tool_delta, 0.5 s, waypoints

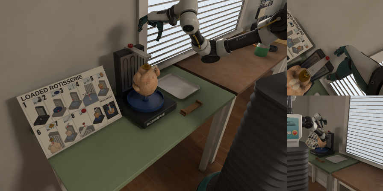R 31 349 964, -29 91 31, -86 -38 33, 80, tips 15 -1 125, 24 94 125, 6 94 125, -10 41 66, -22 39 59. Base. Camera 1609, 1 60 80, 100 -1 0

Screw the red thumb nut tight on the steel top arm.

done
